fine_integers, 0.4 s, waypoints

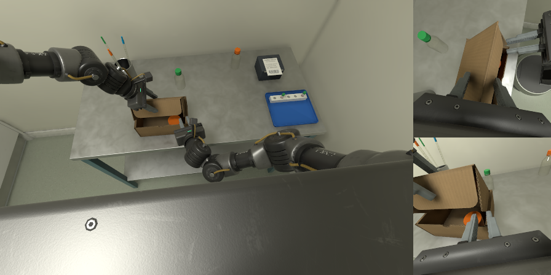R 525 40 115, 90 20 -39, 22 -98 -1, 20. L 585 151 174, 14 -42 -90, -99 1 -16, 53. Base. Camera 110 -7 817, 42 -5 -91, -11 -99 0
52519,3953,11493,-25079,-2691,-16511,2009,58463,15143,17386,19961,-20796,6114,5254,0,0,0

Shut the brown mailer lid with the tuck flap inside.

51009,-7,13248,-24832,-5616,-14297,2009,56892,15158,14691,20018,-22325,9604,4954,-18,1,-1
